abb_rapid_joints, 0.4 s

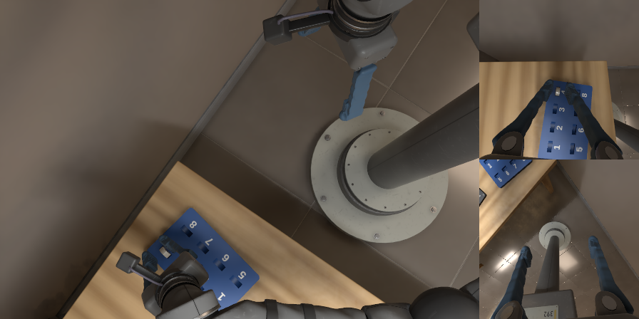R joints 110 41 -80 119 -111 128 -143, 391 -141 304, 0 0 -100, 0 -100 0, 124. L joints 76 4 -65 36 -121 82 -67, 751 -13 67, 18 -47 -86, -93 -37 0, 26. Camera 604 33 890, -7 -17 -98, -92 40 0
T_ROB_R: MoveAbsJ [109.5,40.7,-79.9,118.8,-111.0,127.7,-143.3], vmax, fine, tool0;
T_ROB_R: g_MoveTo 124.0;
T_ROB_L: MoveAbsJ [75.7,3.9,-65.2,36.0,-120.5,81.6,-67.0], vmax, fine, tool0;
T_ROB_L: g_MoveTo 25.9;

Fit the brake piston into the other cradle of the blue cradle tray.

T_ROB_L: MoveAbsJ [73.7,2.5,-65.1,32.6,-119.8,78.8,-68.7], vmax, fine, tool0;
T_ROB_L: g_MoveTo 19.9;
